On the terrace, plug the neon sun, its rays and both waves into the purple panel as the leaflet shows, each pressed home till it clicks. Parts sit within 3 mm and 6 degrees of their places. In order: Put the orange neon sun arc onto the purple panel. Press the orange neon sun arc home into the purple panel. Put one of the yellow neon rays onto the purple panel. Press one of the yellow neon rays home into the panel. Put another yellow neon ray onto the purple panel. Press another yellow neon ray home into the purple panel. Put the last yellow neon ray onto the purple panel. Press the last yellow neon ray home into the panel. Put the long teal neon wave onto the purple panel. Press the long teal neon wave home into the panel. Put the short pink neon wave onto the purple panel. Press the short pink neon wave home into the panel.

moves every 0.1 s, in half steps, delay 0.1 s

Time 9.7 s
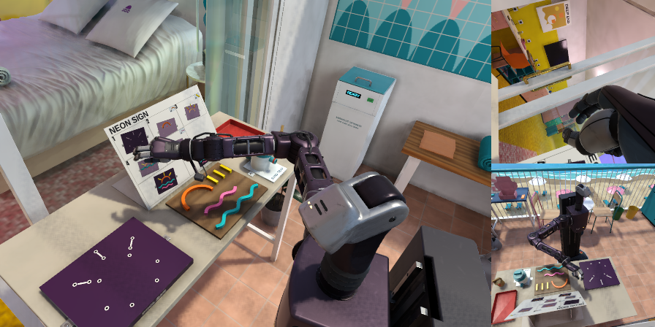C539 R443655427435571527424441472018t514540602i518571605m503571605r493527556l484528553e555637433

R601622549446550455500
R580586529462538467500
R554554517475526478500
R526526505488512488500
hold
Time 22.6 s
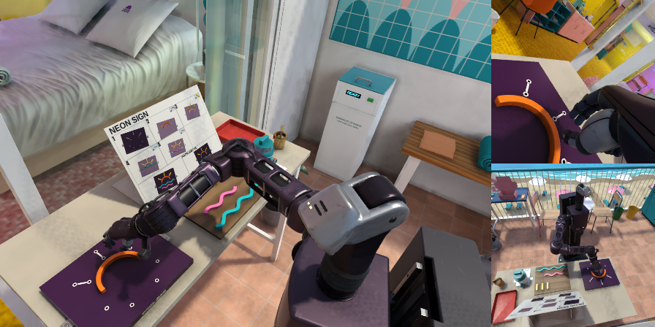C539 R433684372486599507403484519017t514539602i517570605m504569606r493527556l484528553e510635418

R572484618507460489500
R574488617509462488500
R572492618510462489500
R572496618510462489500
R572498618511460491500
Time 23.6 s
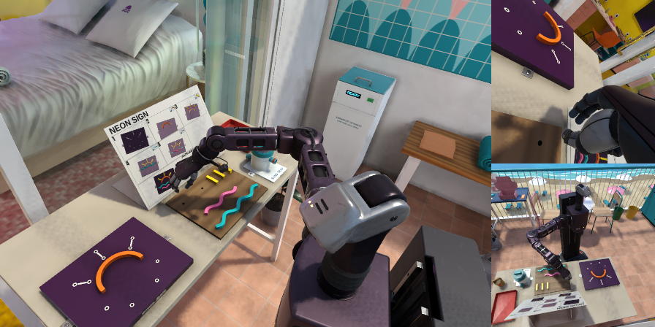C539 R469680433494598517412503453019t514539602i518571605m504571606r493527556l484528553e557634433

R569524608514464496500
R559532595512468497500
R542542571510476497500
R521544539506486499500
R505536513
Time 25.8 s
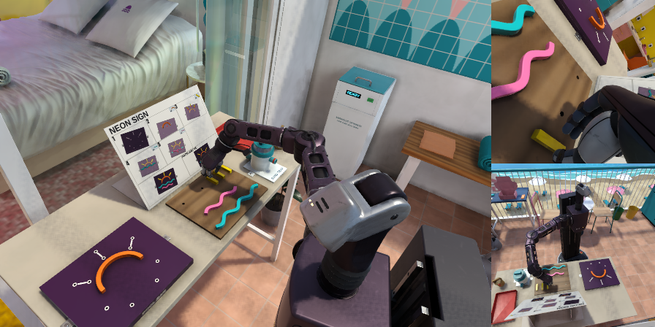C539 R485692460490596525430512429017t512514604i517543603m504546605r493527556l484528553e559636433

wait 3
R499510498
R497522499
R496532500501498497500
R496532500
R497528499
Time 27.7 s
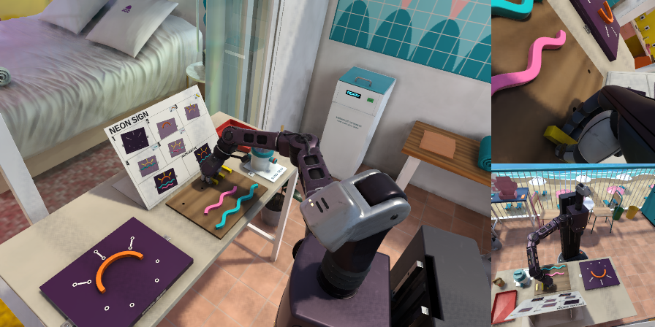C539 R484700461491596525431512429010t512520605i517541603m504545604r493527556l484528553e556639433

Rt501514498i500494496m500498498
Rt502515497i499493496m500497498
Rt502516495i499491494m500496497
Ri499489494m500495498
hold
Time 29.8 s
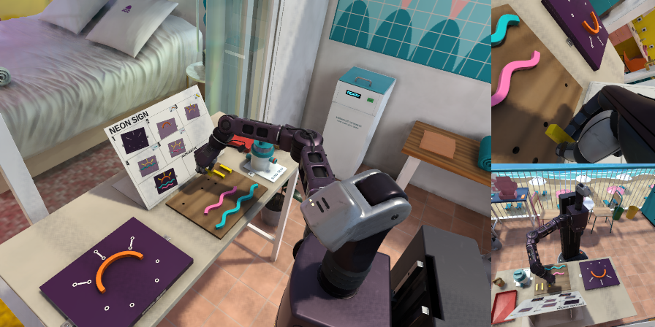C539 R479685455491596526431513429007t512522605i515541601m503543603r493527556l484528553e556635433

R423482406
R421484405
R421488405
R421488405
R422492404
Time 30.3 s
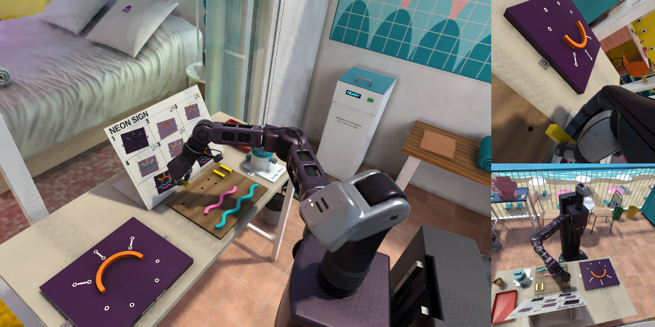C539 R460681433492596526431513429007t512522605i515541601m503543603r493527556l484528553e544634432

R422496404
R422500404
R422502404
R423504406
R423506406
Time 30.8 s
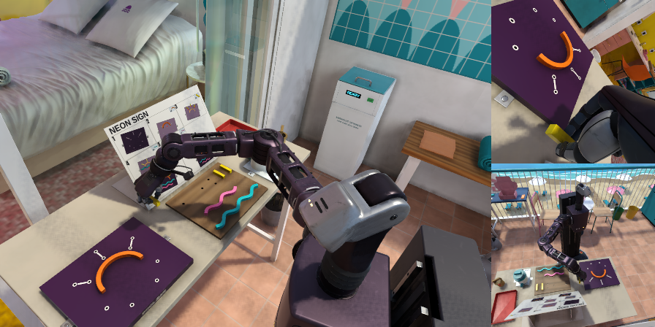C539 R441680410492596525431513429007t512522605i515541601m503543603r493527556l484528553e525634427

R423508406
R425512405
R426516407
R427520408
R436526419
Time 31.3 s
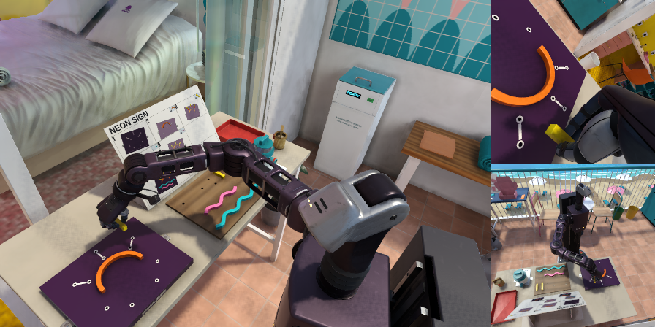C539 R423683388492596525431513429007t512522605i515541601m503543603r493527556l484528553e504635413

R449534437
R470540462
R488538484e483478480
R501526497e491470493
Rt500503499i502499500m501502500
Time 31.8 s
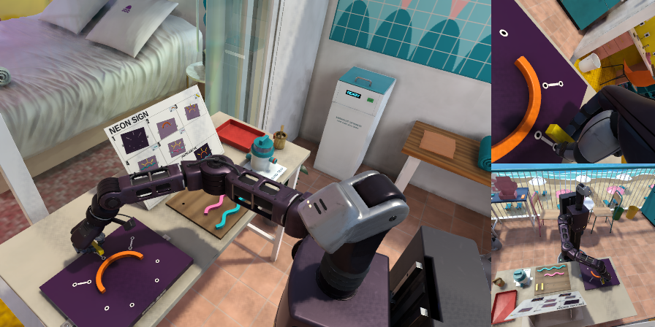C539 R412691375492596525431513429007t512522605i515541601m503543603r493527556l484528553e493638401

Rt501506498i502498500m501503501
Rt501508498i502497500
Rt501510498i501494499m501501502
R501498497t501510498i500491497m500499501
R501500497498500501500t501511498i499489494m499496499
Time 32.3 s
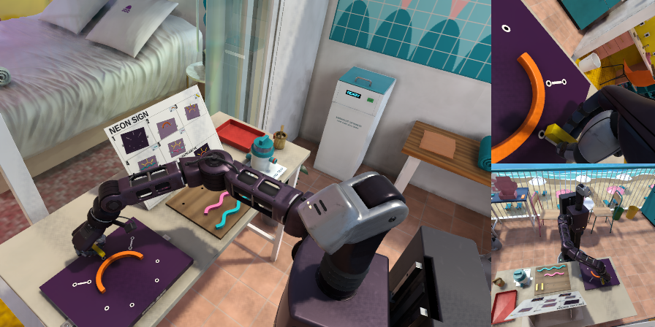C539 R412693376491596525431513429009t512523604i518543604m504546605r493527556l484528553e493635401

R502502499493500504500
R503504501488500507500
R504504502486500511500t502504499i498501499m500498498
R504506502486502511500t503508498i499502500m501498497
R503506501t504511497i499502499m501497496
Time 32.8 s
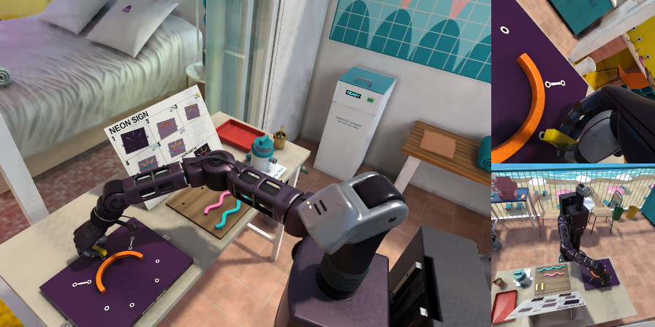C539 R412693376488597519430505428008t511520605i520539602m503545605r493527556l484528553e495638403

R503508498t504514496i498500499
R502508496t502514496i497496498m500496498
R501508497t500514497i497492498m499496500
R502510499
R501510497
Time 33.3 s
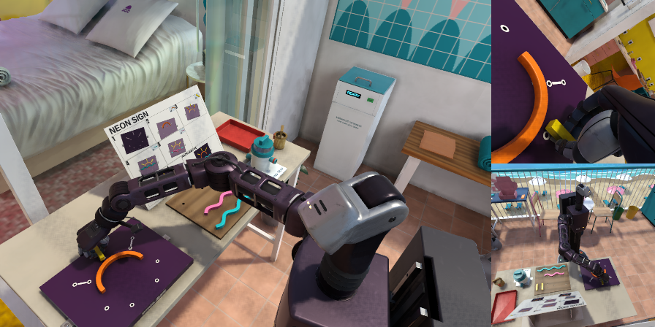C539 R412695376485598516430500429007t515524604i518544603m504544603r493527556l484528553e496640405

R503510498500500500500t498500500i500495498m501499500
R502498499t497501500i500492496
R502498499t496502499i499489494m502499499
Rt497506498i499488493m501500499
Rt500509498i499489493
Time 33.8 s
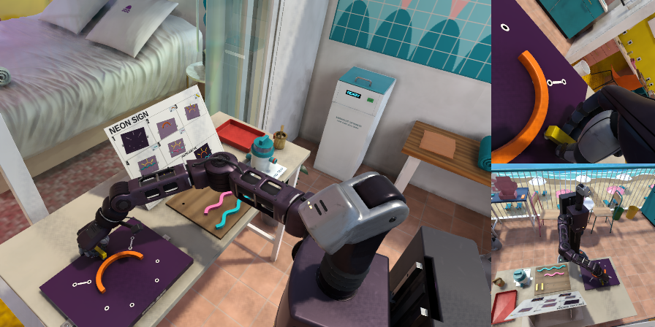C539 R412696376485598515430500429009t511520605i517540602m504544604r493527556l484528553e496640405

Rt504513498i500492495m499500500
hold
R502498499
R502496499
R501496497502502499500
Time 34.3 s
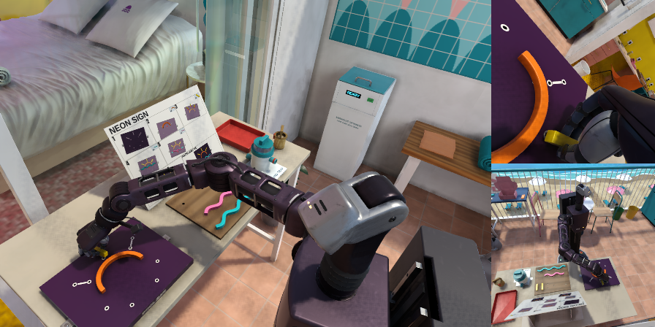C539 R412696376485598515430500429008t509520605i518538600m504544604r493527556l484528553e496640405

R500496496505506497500
R499498494507512496500
R499498494509514495500
R500500493509514495500
R500500496511514496500
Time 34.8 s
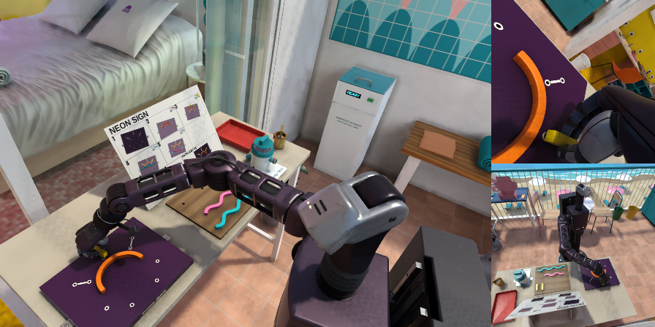C539 R412695376488597520425504433008t510520605i518538600m504545604r493527556l484528553e495638404

R499500494511514496500
R499500494510514497500
R500500496507512496500
R501500497
R502502499
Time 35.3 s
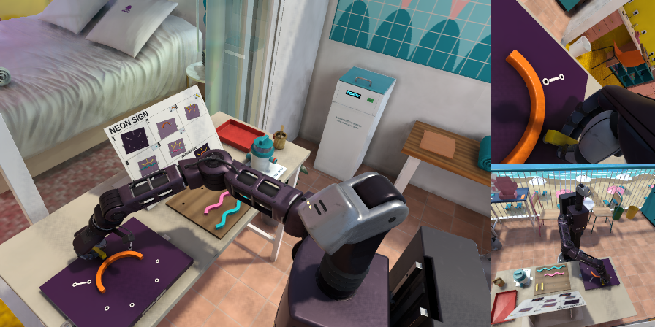C539 R412696375494596528419511442008t510520605i518538600m504545604r493527556l484528553e492635400

hold
R501504497
hold
R501504497
R501506497
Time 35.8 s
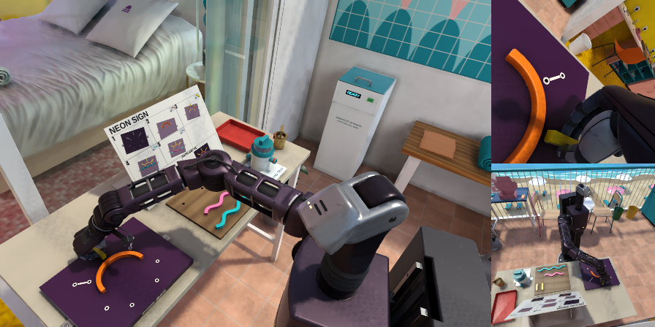C539 R412696375495596529418513444008t510520605i518538600m504545604r493527556l484528553e492635400

R502508496
hold
R501498497
hold
hold
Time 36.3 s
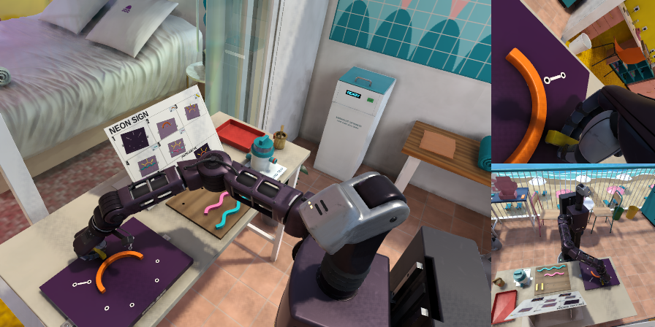C539 R412696375495596529418513444008t509520605i518538600m504544604r493527556l484528553e492635400

hold
hold
hold
hold
R502496496
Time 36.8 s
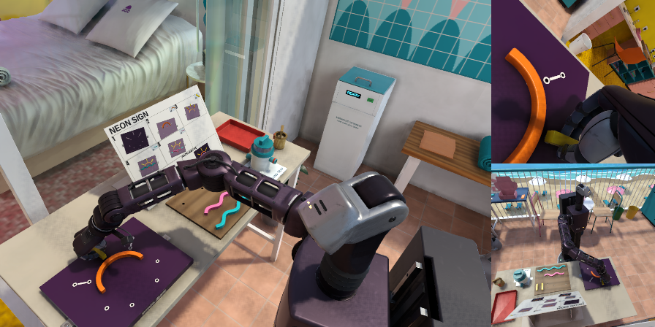C539 R412696375495596529418513444008t509520605i518538600m504545604r493527556l484528553e492635400

hold
R501496497501500497500
hold
R499498498
hold
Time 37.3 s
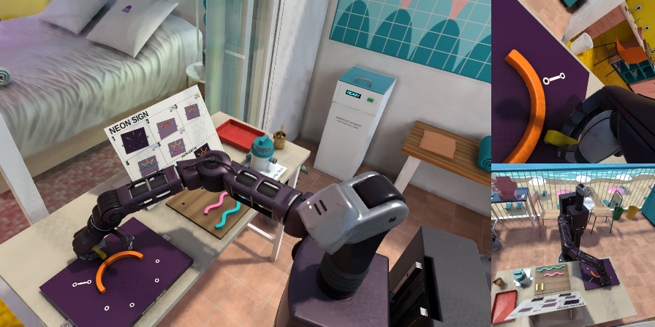C539 R412696375496596529419514444008t509520605i518538600m504545604r493527556l484528553e492635399

R502500496
hold
R503500498502500499500
R503500501
hold
R500500500
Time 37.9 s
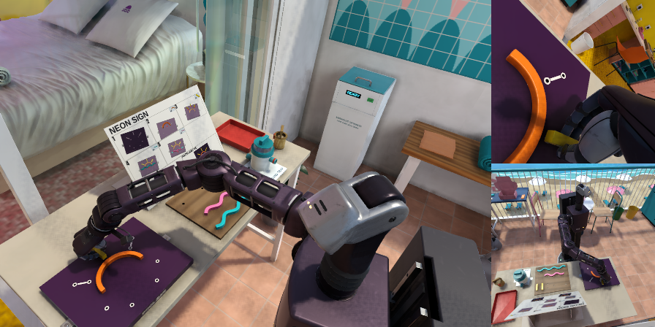C539 R412696375497596529419515444008t509520605i518538600m504545604r493527556l484528553e492635399

R497500499
hold
R500500496
hold
R503500493
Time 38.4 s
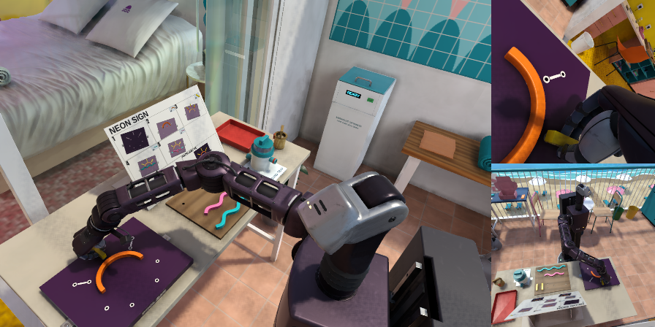C539 R411696376497596529419515444008t510520605i518538600m504545604r493527556l484528553e492635399

R504500495
R505500497
R504498500
R503498501
R500500500t506507499i499503502
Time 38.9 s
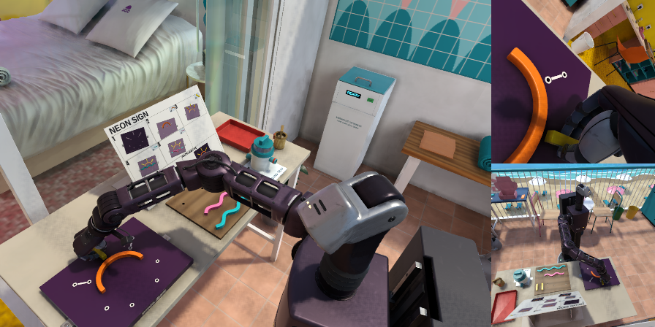C539 R412697375497596529419515444008t509520605i518538601m504545604r493527556l484528553e492635399

R497500499t508510498i499505503m500498500
R498500497t510513496i498505503m500496499
R499500494t510514496i497502501
Rt509514496i498497499m500492497
R501500495t508515497i501496498m500490495
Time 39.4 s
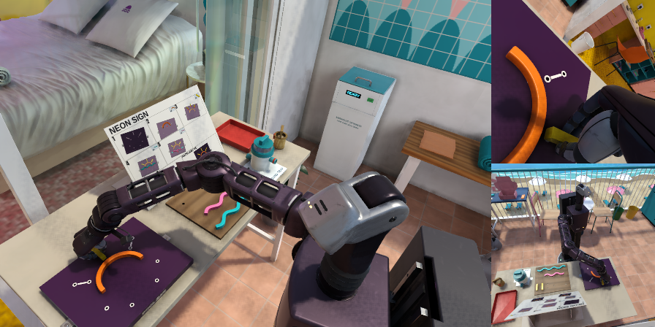C539 R412697376497596529419515444010t513522604i516544604m504546605r493527556l484528553e492636399

R502502496
R502504496
R501506497
R501506497t500506498i501497498m502497498
Rt501508497i501496497m502496497
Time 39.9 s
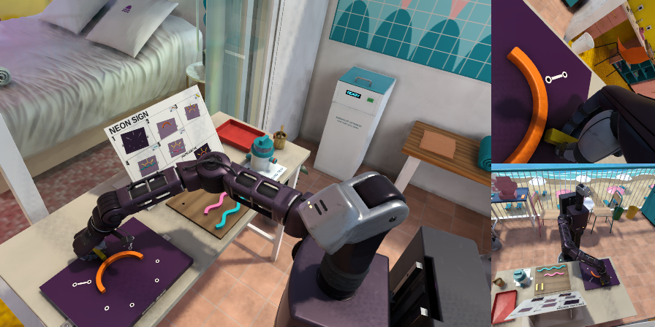C539 R412697375497596529419515443009t512521605i517541603m502545605r493527556l484528553e492636399

Rt502511496i500495497m502495496
Rt504514496
Rt503509498i500501502m501498497
Rt503492500i501503503m501501498
Rt504485499i501504503m500503499
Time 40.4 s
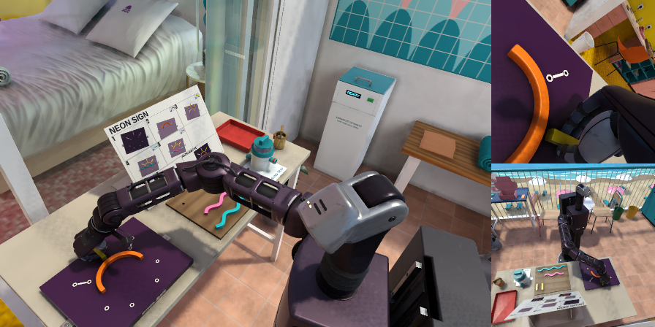C539 R412698376497596529419515444009t511521604i518540602m505544603r493527556l484528553e492636399

Rt505484499i502508503m499504501
Rt500491499i503512504m499502502
Rt497500500i504515504
Rt497505501i504516504m500499501
Rt498505501i503517503
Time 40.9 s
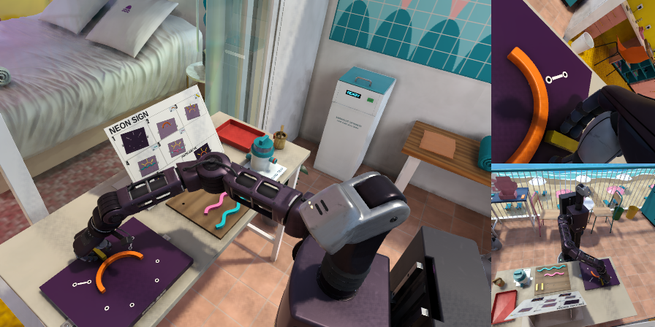C539 R412697375497596529419514444027t513507604i520545605m504547603r493527556l484528553e492636399

Ri501515503
Ri500512502
Rt500501500i499508502
Ri500504501
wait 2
R498498501498500504500
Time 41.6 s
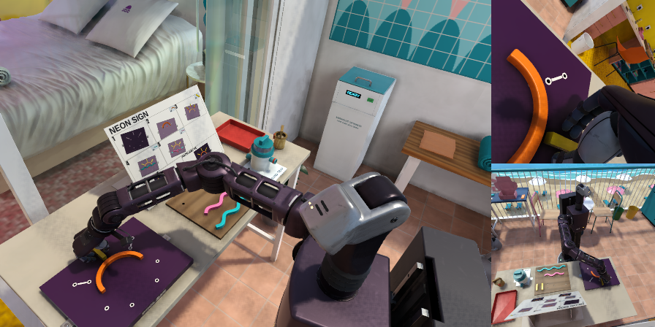C539 R412697375497596529419514443024t512511604i519548606m505547604r493527556l484528553e492636399

R498490501493502509500
R498482501489502516500
R497478499484504521500t500501500m499500500
R493482497484504524500m499500501
R487488494484504521500t501502500m499501501
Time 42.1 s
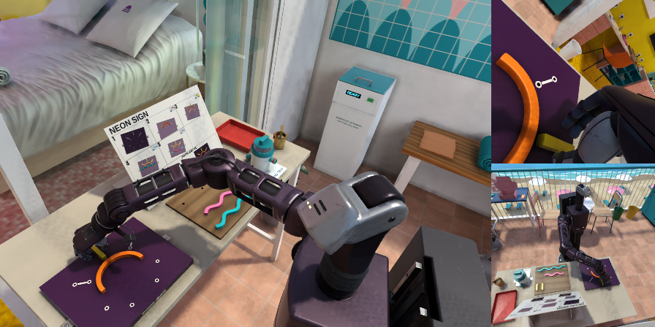C539 R411694375487597521417501444026t512511604i519553607m504547604r493527556l484528553e495636403

R484498493489502516500
R487504494492502510500
R493512497
R498518497499500503500t501503500
R501526497t501506500
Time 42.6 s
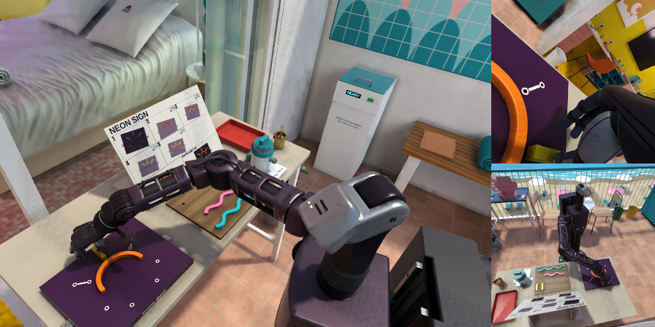C539 R408694374478596514416488446027t512510604i519553607m503548605r493527556l484528553e496639405

R499532498t503508500
R498536501t505511500
R496538500t509512500
R494538501t512513500
Rt516513500
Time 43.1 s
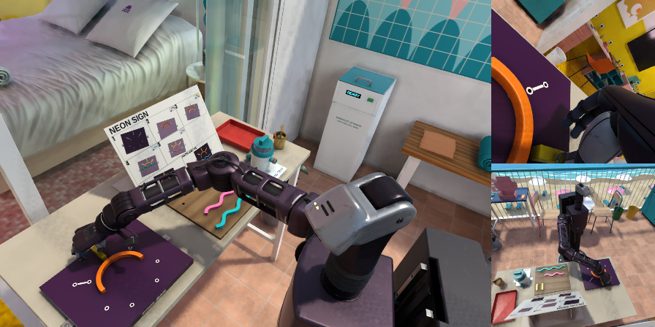C539 R409695374477596516416488446025t509512604i519553607m503548605r493527556l484528553e496640405

Rt519513500
Rt521514499
Rt523513499
R495526496t523512498e501504502
R495500496t523510498
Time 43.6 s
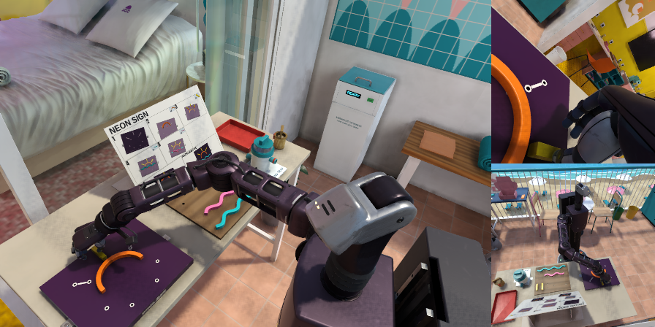C539 R408694375477596516416489446024t512514605i519553607m503548605r493527556l484528553e496639404

R507472508496498500500t522507498
R530444527497498499500t518504498
R558432554501496497500t507502498
R579448583505494492500t491497500
R590472600506492490500t488496501m500500501e587480569
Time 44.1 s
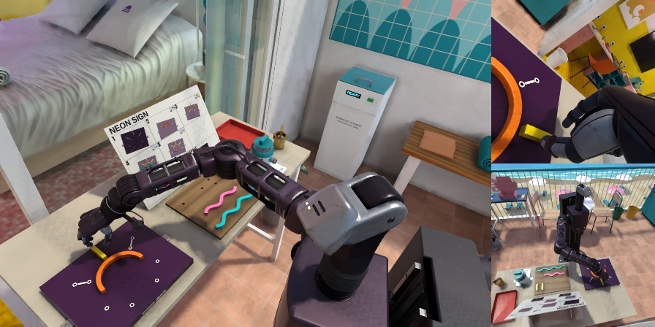C539 R414685382479596516418491444021t531517604i519553607m503548605r493527556l484528553e501633411

R592482604507492489500t490497500e588484562
R594486604507492489500e591486555
R595486602507492489500t497499500
R596490603507492489500
R594492604507492489500
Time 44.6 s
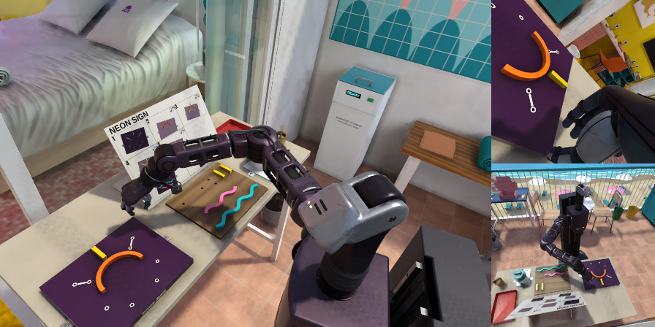C539 R436681407485597520421501439025t519513604i519553607m503548606r493527556l484528553e522630425

R594498604507492489500
R594500604509492488500
R595502602509492488500
R595504602510492489500e572502511
R594510604508492490500e565502508
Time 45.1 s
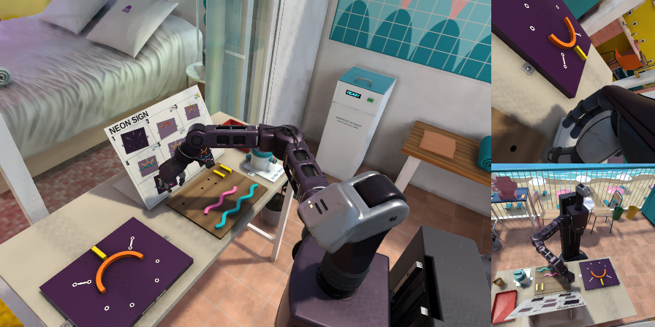C539 R459680432492596525426511434025t518513605i519553607m503548606r493527556l484528553e542632432

R593512603508492490500
R592516601507494489500
R592518601510494489500
R585524596509494492500
R574534582509494492500
